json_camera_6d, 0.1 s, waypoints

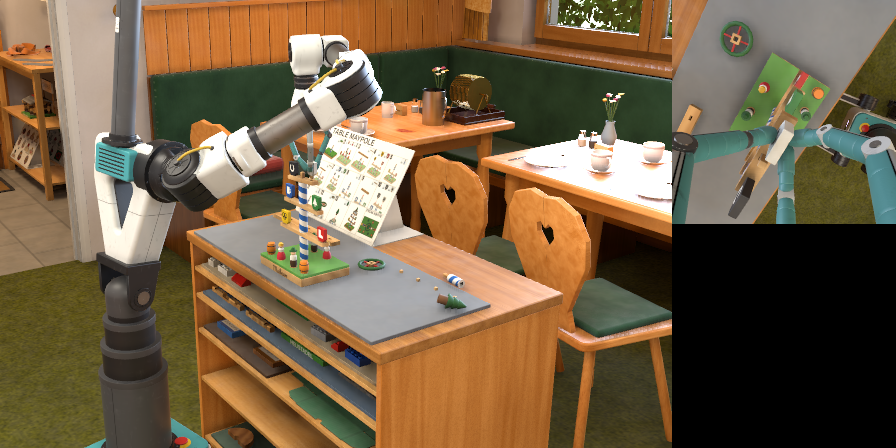R -64 -144 2182, 4 94 34, -81 23 -53, 7, tips 0 -13 199, 7 6 198, -6 6 197. Base. Camera 1628, 0 -95 -32
{"arm": {"position": [-0.064, -0.144, 2.182], "rotation": [0.578, 0.258, -0.774, -0.815, 0.228, -0.533], "gripper": 0.007, "thumb": [0.000, -0.013, 0.199], "index": [0.007, 0.006, 0.198], "middle": [-0.006, 0.006, 0.197]}, "base": [0.000, 0.000, 0.000]}

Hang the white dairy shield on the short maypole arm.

{"arm": {"position": [-0.064, -0.138, 2.184], "rotation": [0.578, 0.259, -0.774, -0.815, 0.238, -0.529], "gripper": 0.000, "thumb": [0.000, -0.006, 0.197], "index": [0.004, 0.002, 0.197], "middle": [-0.004, 0.001, 0.197]}, "base": [0.000, 0.000, 0.000]}
